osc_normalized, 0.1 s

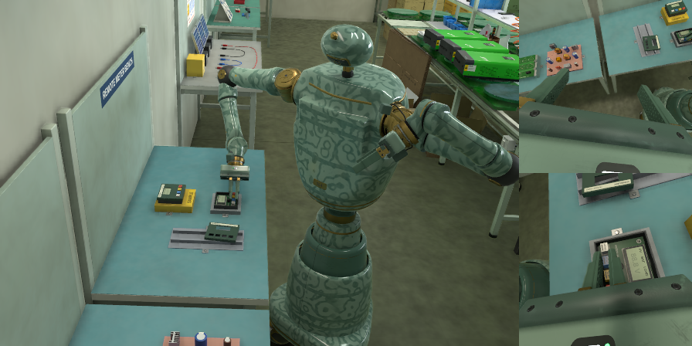R 298 -289 792, 51 51 -69, 71 -71 1, 11. L 408 303 1201, 51 -53 -67, -85 -44 -30, 110. Base. Camera 1420 914 1774, -64 -61 -47, -71 70 5

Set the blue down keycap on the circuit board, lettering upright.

[0.003, -0.001, 0.000, 0.000, 0.000, 0.000, 0.53, 0.000, 0.000, 0.000, 0.000, 0.000, 0.000, -1.00, 0.000, 0.000, 0.000]
